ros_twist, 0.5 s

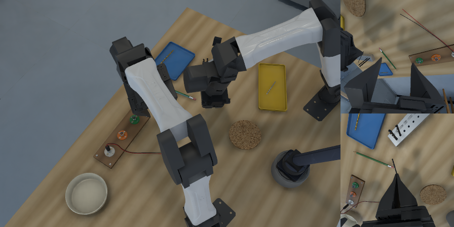R 341 -7 96, 23 -4 -97, -63 -77 -12, 1. L 358 164 144, 3 -31 -95, 45 85 -27, 75. Camera -19 452 1018, 35 -30 -89, -70 -71 -4

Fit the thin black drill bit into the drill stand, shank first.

right_twist: {linear: {x: -0.102, y: -0.039, z: 0.024}, angular: {x: -0.28, y: -0.29, z: 0.54}}
right_gripper: {position: 0.000}
left_twist: {linear: {x: -0.060, y: -0.177, z: 0.053}, angular: {x: -0.40, y: -0.09, z: -0.59}}
left_gripper: {position: 0.058}
